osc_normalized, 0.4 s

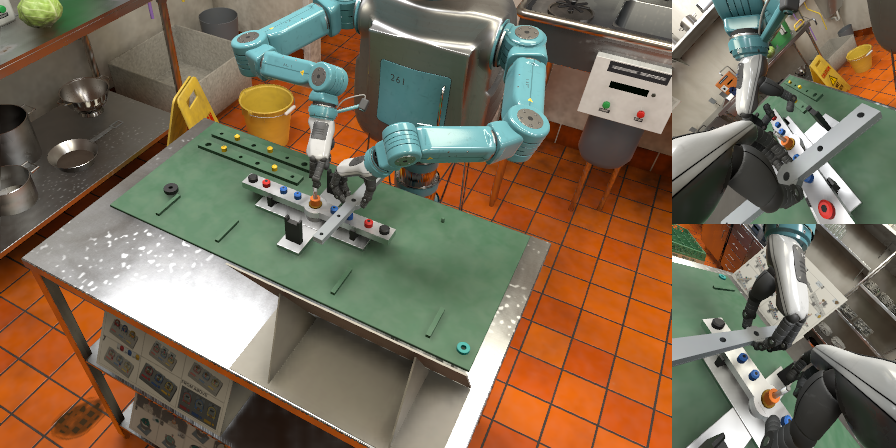R 519 -53 123, 0 0 -100, 97 25 0, 34, tips 15 13 111, 16 81 112, 6 43 71. L 550 47 127, 0 0 -100, 1 100 0, 28, tips 14 -24 124, 21 -65 125, 5 -67 126. Base. Camera 1410 473 978, -63 -34 -70, -49 87 1

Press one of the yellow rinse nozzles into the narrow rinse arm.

[-0.233, -0.628, -0.203, 0.004, -0.001, 0.527, 0.28, 0.000, 0.000, 0.000, 0.000, 0.000, 0.000, 0.000, 0.002, 0.007, -0.019, -0.517, 0.089, -0.003, -0.004, 0.007, 0.74, 0.000, 0.000, 0.000, 0.000, 0.000, 0.000, 0.000, 0.000, 0.000, 0.000, 0.000, 0.000]
